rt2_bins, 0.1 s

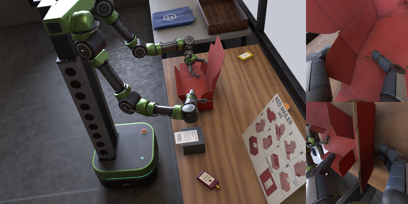R 561 -215 62, 16 66 -73, 4 -75 -66, 106, tips 0 -62 145, 12 60 146, -12 62 146. L 638 112 33, 57 -75 -33, -81 -44 -40, 73, tips 0 45 146, 12 -45 147, -12 -44 147. Base. Camera 518 -1466 1235, -11 74 -67, 99 2 -15

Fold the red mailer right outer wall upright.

0 127 134 131 131 127 130 40 128 128 128 128 128 128 128 128 129 128 128 128 128 128 128 89 128 128 128 128 128 128 128 128 128 128 128 128
